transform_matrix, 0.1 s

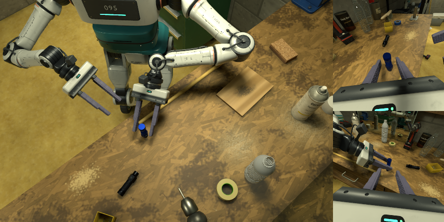R 475 38 139, 37 76 -53, 90 -44 0, 54. L 531 148 59, 80 -16 -58, -19 -98 0, 54. Camera 856 328 934, -42 -10 -90, -11 99 -6
right matrix: 0.231 0.898 0.375 0.475 0.479 -0.440 0.760 0.038 0.847 0.004 -0.532 0.139; gripper: 0.054
left matrix: 0.566 -0.191 0.802 0.531 -0.109 -0.982 -0.157 0.148 0.817 0.001 -0.576 0.059; gripper: 0.054

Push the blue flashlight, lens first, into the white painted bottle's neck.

right matrix: 0.230 0.898 0.374 0.475 0.479 -0.440 0.760 0.038 0.847 0.004 -0.531 0.139
left matrix: 0.564 -0.192 0.803 0.533 -0.109 -0.981 -0.157 0.149 0.818 0.001 -0.575 0.057
